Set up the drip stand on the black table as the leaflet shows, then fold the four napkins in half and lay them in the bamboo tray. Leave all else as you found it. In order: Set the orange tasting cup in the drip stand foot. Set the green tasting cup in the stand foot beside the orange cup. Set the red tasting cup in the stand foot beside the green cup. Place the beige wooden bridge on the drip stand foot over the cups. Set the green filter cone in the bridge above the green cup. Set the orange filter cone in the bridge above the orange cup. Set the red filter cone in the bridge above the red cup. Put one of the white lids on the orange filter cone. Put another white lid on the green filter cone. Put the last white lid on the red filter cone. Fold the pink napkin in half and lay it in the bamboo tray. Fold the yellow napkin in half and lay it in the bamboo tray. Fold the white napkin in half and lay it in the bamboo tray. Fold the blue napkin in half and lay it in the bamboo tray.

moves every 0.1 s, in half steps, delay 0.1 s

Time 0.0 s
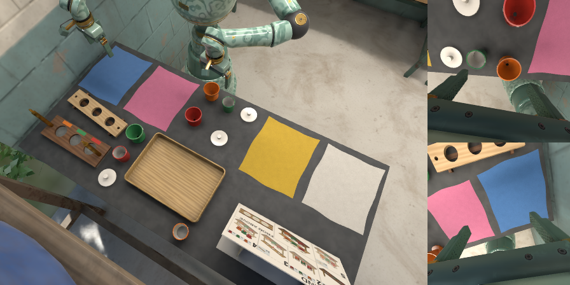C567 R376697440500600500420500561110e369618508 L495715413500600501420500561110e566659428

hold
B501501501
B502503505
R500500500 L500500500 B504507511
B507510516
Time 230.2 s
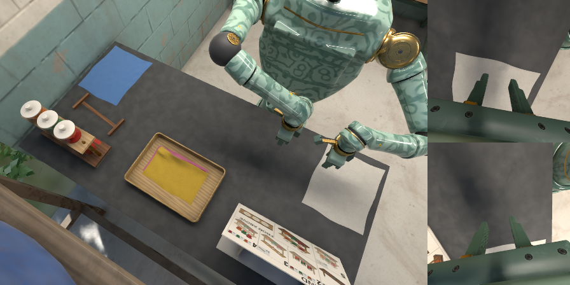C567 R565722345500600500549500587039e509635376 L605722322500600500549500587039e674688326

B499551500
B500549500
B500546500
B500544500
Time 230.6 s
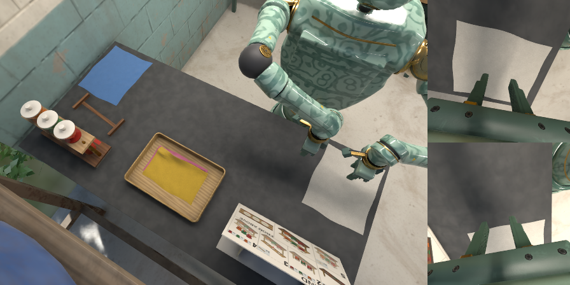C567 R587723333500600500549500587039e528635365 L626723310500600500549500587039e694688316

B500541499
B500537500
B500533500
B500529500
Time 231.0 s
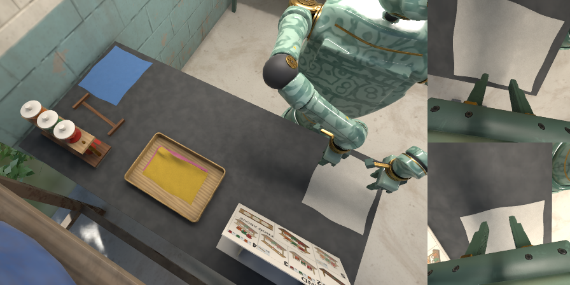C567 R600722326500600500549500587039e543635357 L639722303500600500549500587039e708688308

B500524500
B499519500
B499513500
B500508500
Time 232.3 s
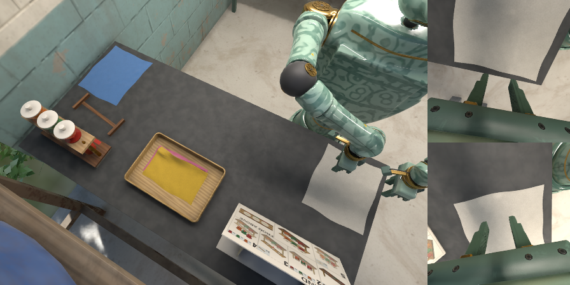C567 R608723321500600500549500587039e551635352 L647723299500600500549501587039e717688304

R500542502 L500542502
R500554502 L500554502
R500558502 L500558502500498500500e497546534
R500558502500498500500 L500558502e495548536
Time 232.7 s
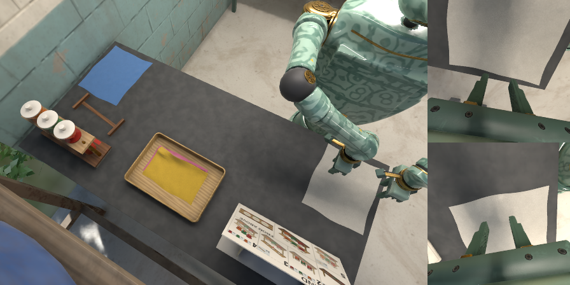C567 R608735322500600500549500587039e553643350 L647735299500600500548500588039e717697310

R500558500 L500558502
R498560500 L500560502
R500558500498500500500 L500558500
R500556502 L500556500
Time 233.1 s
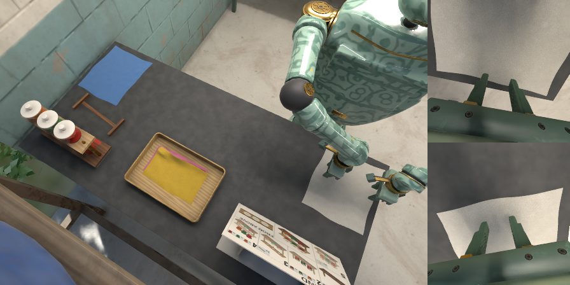C567 R608747322500600501548500588039e555652349 L647747300500600500548500588039e716705317

R500544502 L500544500
R500530500 L498530502e495520522
R500516500 L500516500
hold
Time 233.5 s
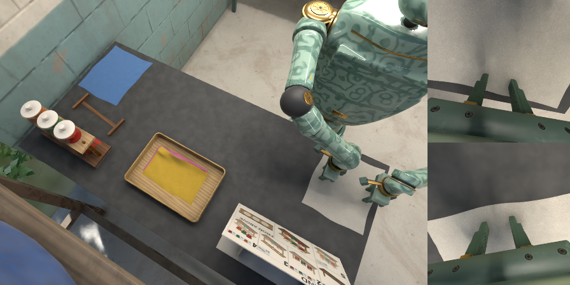C567 R608756322500600500548500588039e556658349 L647756300500600500548500588039e715710322

hold
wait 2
L500500502
R500502500 L500502502
R500504500
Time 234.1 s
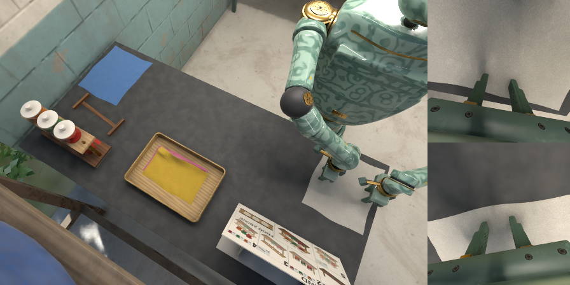C567 R608756322500600500548500588039e556658349 L647756300500600500548500588039e715710322

R500504502 L500504500
R500504502 L500506500
R500504500
R500504500 L500504502
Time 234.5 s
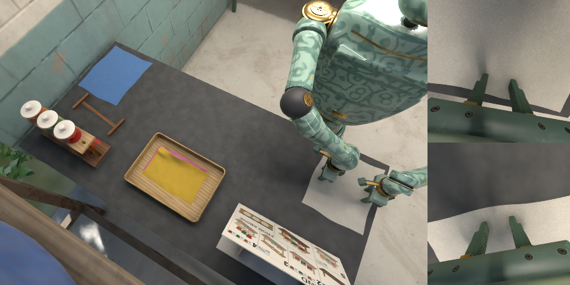C567 R608757322500600500548500588039e556659349 L647757299500600500548500588039e715710323

R500504500 L500504502
R500504500 L500504500
R500506500 L500504500
L500504500
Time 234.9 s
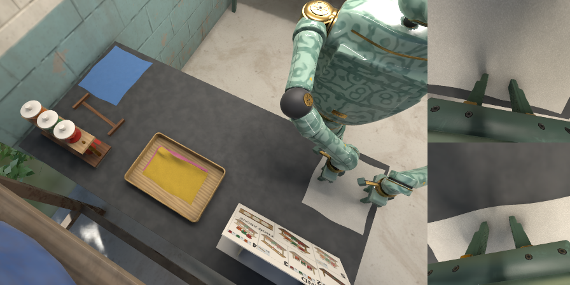C567 R608758322500600500548500588039e556659349 L647758300500600500548500588039e715710323

hold
hold
R500504500500500500494 L500504500500500500494
hold
hold
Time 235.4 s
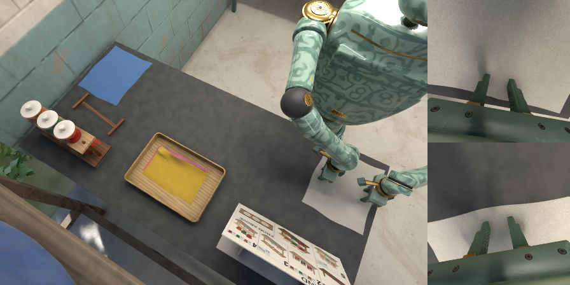C567 R608758322500600500548500588033e557659349 L647758300500600500548500588033e715710323

hold
R500504500500500500493 L500504498498500500493
hold
hold
hold
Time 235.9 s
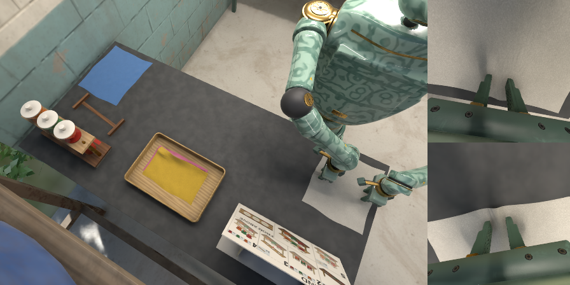C567 R608758322500600500548500588027e557659349 L647758300500600500548500588027e715710323

R500504500500500500494 L500504498500500500494
hold
L500502498
hold
R500504500500500500494 L500504498498498500494
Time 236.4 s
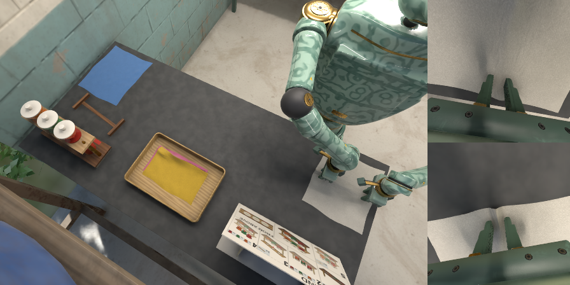C567 R608758322500600500548500588021e557659349 L647758300500600500548500588021e715710323

hold
L500504498500500500500
hold
R500504500500500500494 L500504498500500500494
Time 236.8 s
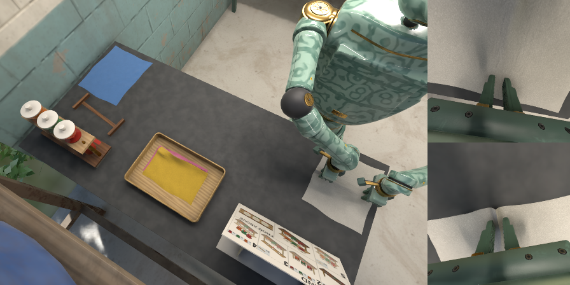C567 R608758322500600500548500588016e557659349 L647758300500600500548500588015e715710323

hold
hold
hold
R500504500500500498496 L500504500498500500497
hold
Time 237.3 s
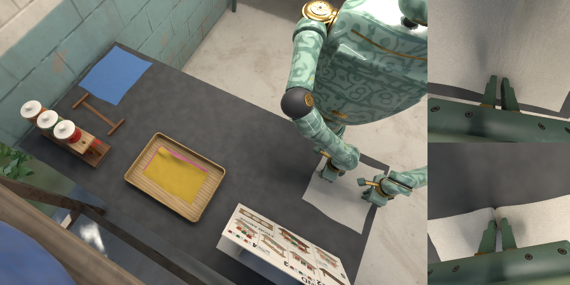C567 R608758322500600500548500588004e557659349 L647758300500600500548500588004e715710323

R498506500500500500504 L500504500500500500504
hold
R500504500500500500495 L500504500500500500495
hold
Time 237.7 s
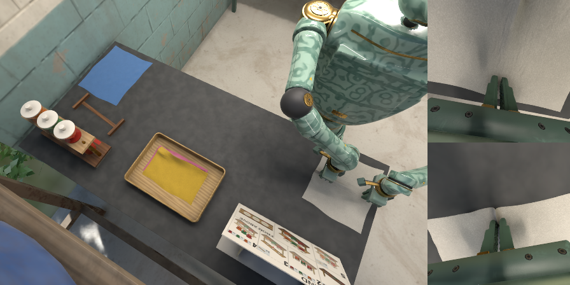C567 R608758322500600500548500588005e557659349 L647758300500600500548500588006e715710323

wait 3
L500506500
hold
hold
L500498500
L498494500502500500522
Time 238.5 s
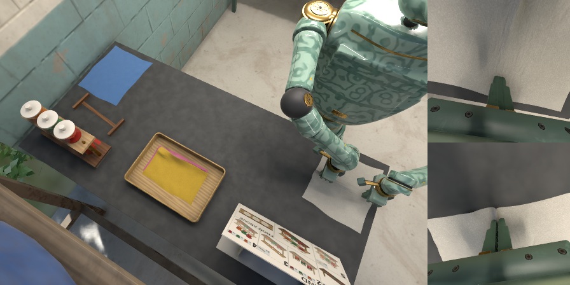C567 R608758322500600500548500588002e557659349 L647758300500600500548500588000e715710323

L498492500
L498492500502500500540
L500496500500500500522
L500500500
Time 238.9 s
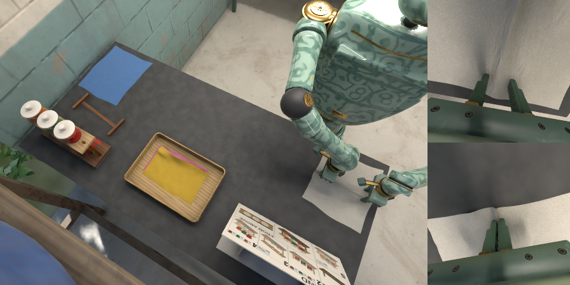C567 R608758322500600500548500588002e557659349 L647756300500600501548499588044e715710322

L500502502
hold
hold
hold
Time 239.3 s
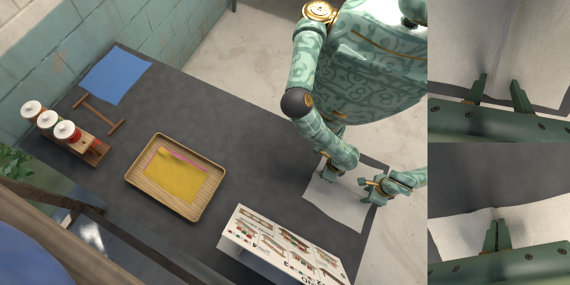C567 R608758322500600500548500588002e557659349 L647757300500600501548499588044e715710322

L500502500
L500504500
L500506500
L500506500
L500506500
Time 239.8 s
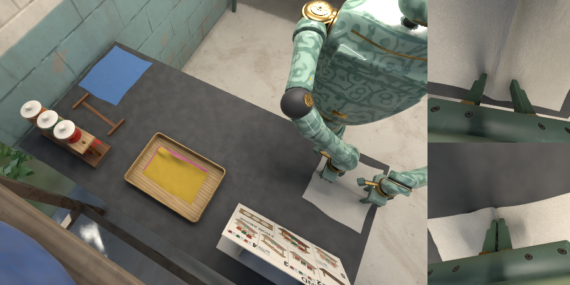C567 R608758322500600500548500588002e557659349 L647758300500600501548499588044e715710323

L500506500
hold
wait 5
L500506500502500500493
hold
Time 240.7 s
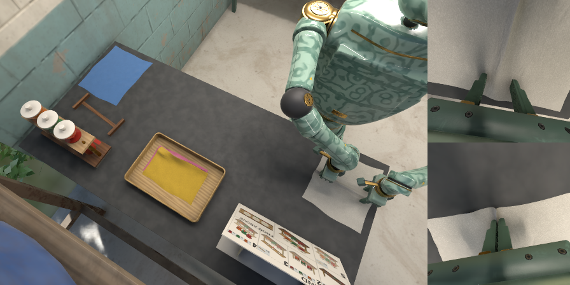C567 R608758322500600500548500588002e557659349 L647758300500600501548499588037e715710322

hold
L500504502
L500504502500500500496
L500506502
hold
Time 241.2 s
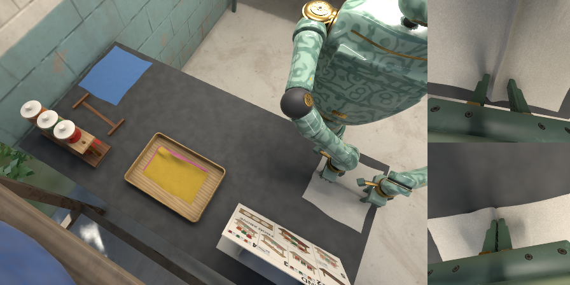C567 R608758322500600500548500588002e557659349 L647758300500600500548500588033e715710322

hold
L500506502502500500494
hold
hold
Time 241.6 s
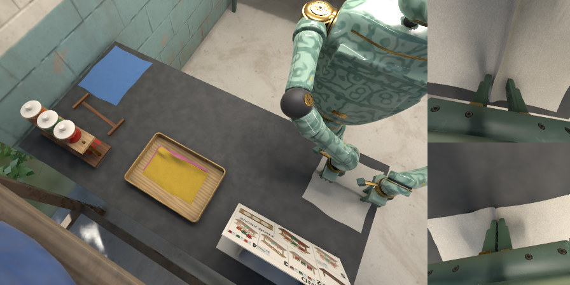C567 R608758322500600500548500588002e557659349 L647758300500600501548499588028e715710322

hold
L500504502500500500495
hold
L500506502
hold
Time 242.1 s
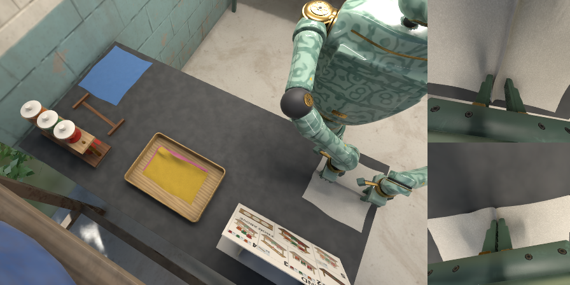C567 R608758322500600500548500588002e557659349 L647758300500600500548500588023e715710322

L500506502502498500494
hold
hold
hold
L502506502500500500495
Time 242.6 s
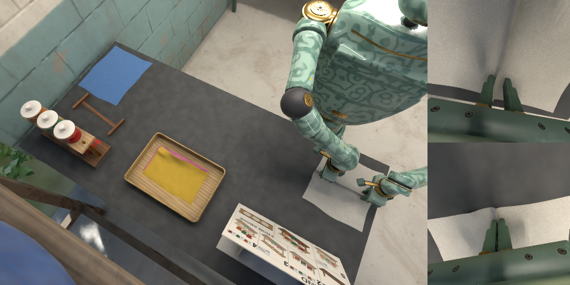C567 R608758322500600500548500588002e557659349 L647758300500600501547499588018e715710322

hold
hold
hold
L502506500502500498496
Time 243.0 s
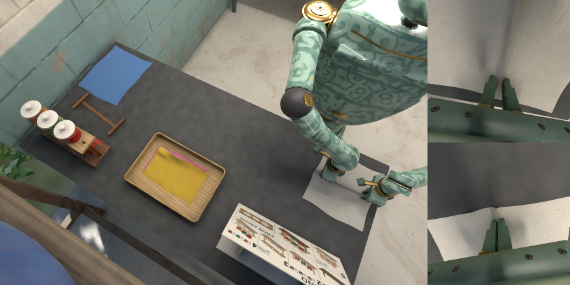C567 R608758322500600500548500588002e557659349 L647758300500600500547500588013e715710323

hold
hold
hold
L502506502500500500497
hold
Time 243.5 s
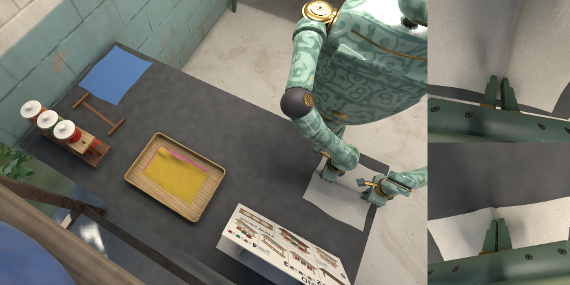C567 R608758322500600500548500588002e557659349 L647758299500600501547499588004e715710322

L502506502502500500504
hold
L502506502500500500495
hold
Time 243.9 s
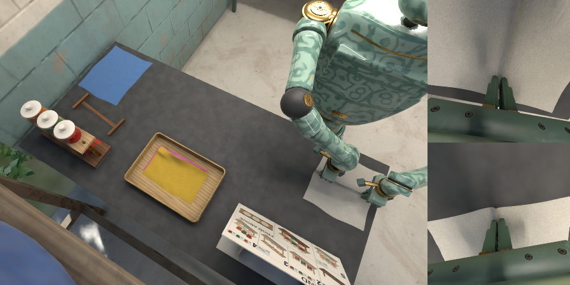C567 R608758322500600500548500588002e557659349 L647758300500600501547500588003e715710322

hold
L502506502502500498500
hold
hold
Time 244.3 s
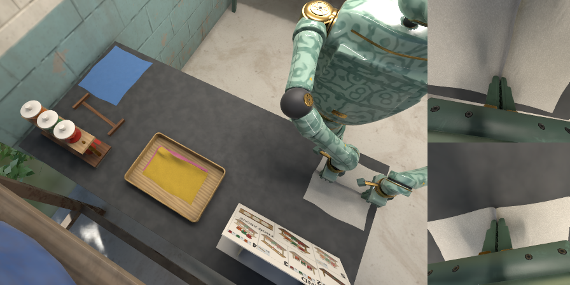C567 R608758322500600500548500588002e557659349 L647758300500600501547499588002e715710322

hold
hold
R500494500 L502496502
R500482500 L502482504
R498466500 L500466502
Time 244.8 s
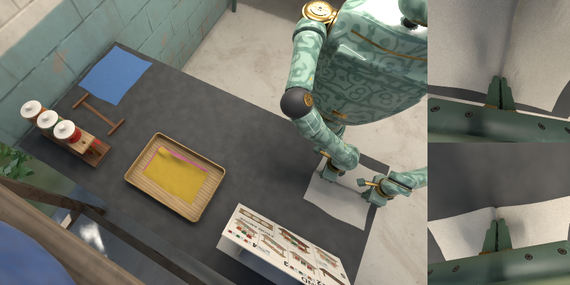C567 R608756322500600500548500588002e556658349 L647756300500600501547499588002e715709321

R498454502 L500454502
R500450502 L500450502
R500452500 L500450500
R500452500 L500452500500502500500
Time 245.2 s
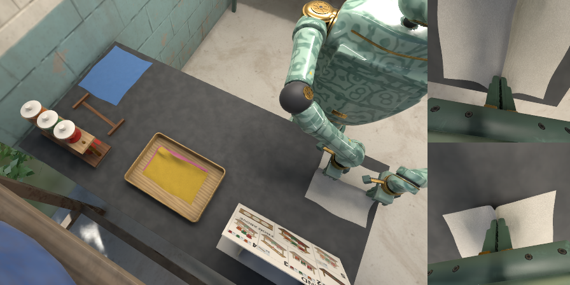C567 R608745322500600500548500588002e554650349 L647746300500600501547499588002e716704315

R500452502 L500452500e501474478
R500452502 L500452502e499474476
R502452500 L500452502e501468472
R500452500 L500452500e501466472
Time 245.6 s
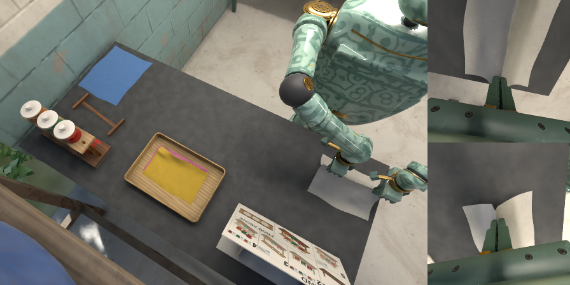C567 R608735322500600500548500588002e552643351 L647735300500600500548499588002e716697309

R500450500 L500450500
R498452500 L500450502
R500452502 L500450502
R500452500 L500450500
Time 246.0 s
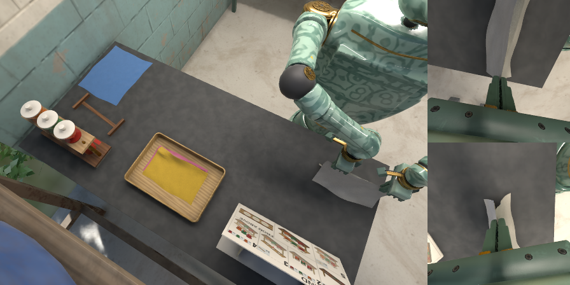C567 R608724322500600500548500588002e551635352 L647724300500600500548499588002e716688303

R500452500 L500452500
R500452502 L500452500
R500452502 L500452502
R500462500 L500462502
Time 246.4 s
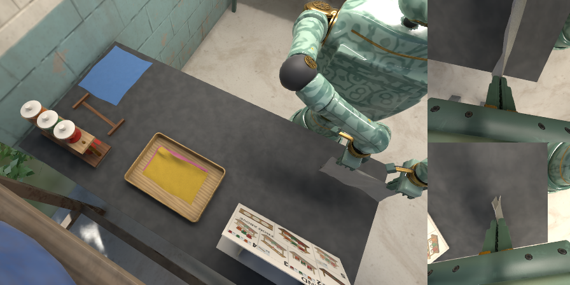C567 R607713321500600500548500588002e550629355 L647713300500600501548499588002e716679299

R500474500 L500474500
R500486500 L500486500
hold
L500498502
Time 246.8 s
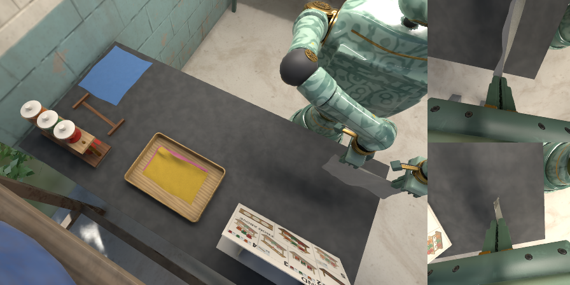C567 R608709321500600500548500588002e550627355 L647710300500600501548499588002e716676297

hold
hold
L500500500 B500498500
B500493500
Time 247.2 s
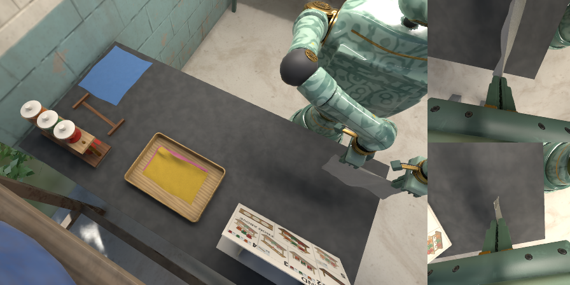C567 R607709321500600500548500588002e549627356 L647710300500600501548499588002e715676297

B500486500
B500478500
B500470500
B501464500
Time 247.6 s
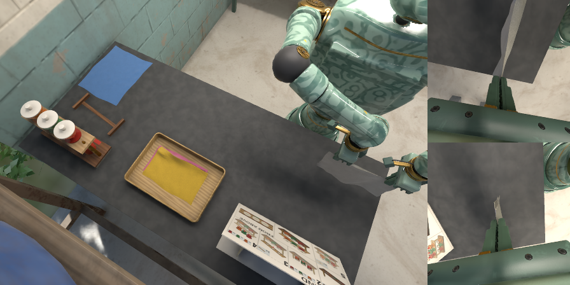C567 R599710326500600500548500588002e541627360 L639710304500600501548499588002e707676302

B501458500
B500452501
B500447501
B501443500
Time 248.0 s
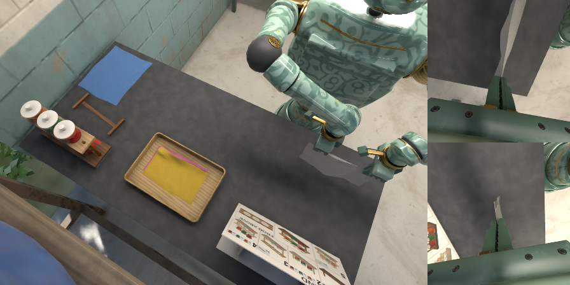C567 R581710336500600500548500588002e523627370 L620710314500600501548499588002e689676312

B501440500
R498500500 B500437500
B500436500
B501436500
